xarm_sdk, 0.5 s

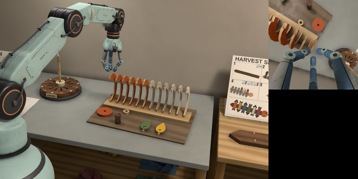R 616 -155 199, -14 1 -99, 8 100 0, 19, tips 0 -18 147, 15 9 147, -15 9 146. Base. Camera -773 -615 831, 87 21 -45, 25 -97 3
arm.set_servo_cartesian([616.1, -155.1, 199.4, 179.8, -8.3, 175.5])
arm.set_gripper_position(114)
arm.move_thumb(0.0, -17.7, 146.9)
arm.move_index(15.2, 8.8, 146.6)
arm.move_middle(-15.0, 8.5, 146.4)
base.move(0.0, 0.0, 0.0)

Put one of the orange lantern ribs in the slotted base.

arm.set_servo_cartesian([617.2, -155.6, 172.5, 179.9, -8.7, 175.5])
arm.set_gripper_position(116)
arm.move_thumb(0.0, -17.5, 146.1)
arm.move_index(15.5, 9.0, 146.8)
arm.move_middle(-14.6, 8.6, 145.7)
